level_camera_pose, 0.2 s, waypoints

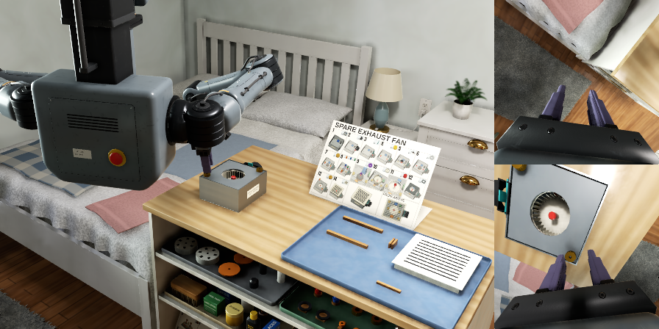R -129 856 1742, 11 99 9, -6 10 -99, 42. L -542 827 1721, 12 99 9, 97 -10 -20, 43. Base. Camera 1004, 1 44 90, 100 -2 0
R468714685511599509494510401042 L364707680512599509597490480043 B500500500

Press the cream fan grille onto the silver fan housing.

R468713685511599513508512401042 L370707681514598510597488480043
